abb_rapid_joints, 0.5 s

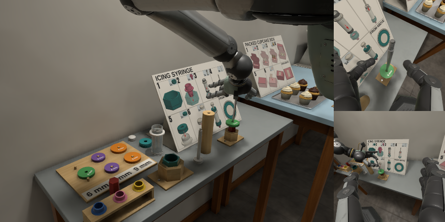R joints -25 45 50 121 -69 22 147, 450 -359 370, 65 70 -30, 71 -70 -10, 126, tips 0 -75 145, 23 74 147, 0 74 147, -23 74 147. L joints 89 22 -121 110 -16 -41 -154, 560 -72 196, 58 -48 -65, -63 -78 0, 58, tips 0 39 145, 23 -101 131, 0 -38 147, -23 -102 129. Torso joints 851. Base. Camera -199 514 545, 85 -34 -41, -37 -93 2
T_ROB_R: MoveAbsJ [-25.0,44.8,49.5,121.3,-68.7,22.3,147.3], vmax, fine, tool0;
T_ROB_R: g_MoveTo 126.1;
T_ROB_R: Set_thumb [0.0,-75.3,145.1];
T_ROB_R: Set_index [23.0,73.6,146.7];
T_ROB_R: Set_middle [0.0,73.6,146.7];
T_ROB_R: Set_ring [-23.0,73.6,146.7];
T_ROB_L: MoveAbsJ [89.4,21.8,-121.0,110.0,-16.2,-41.2,-154.5], vmax, fine, tool0;
T_ROB_L: g_MoveTo 58.4;
T_ROB_L: Set_thumb [0.0,38.5,145.2];
T_ROB_L: Set_index [23.0,-101.0,130.7];
T_ROB_L: Set_middle [0.0,-37.5,146.6];
T_ROB_L: Set_ring [-23.0,-102.2,129.3];
Set_torso [850.7];
Set_base [0.0,0.0,0.0];

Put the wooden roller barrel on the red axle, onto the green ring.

T_ROB_R: MoveAbsJ [-25.1,44.8,49.6,121.4,-68.7,22.3,147.4], vmax, fine, tool0;
T_ROB_L: MoveAbsJ [89.7,23.1,-120.6,113.3,-18.2,-44.5,-152.0], vmax, fine, tool0;
T_ROB_L: g_MoveTo 62.5;
T_ROB_L: Set_thumb [0.0,40.5,145.1];
T_ROB_L: Set_index [23.0,-103.5,128.3];
T_ROB_L: Set_middle [0.0,-38.9,146.6];
T_ROB_L: Set_ring [-23.0,-102.5,129.0];
Set_base [-0.1,0.1,0.0];
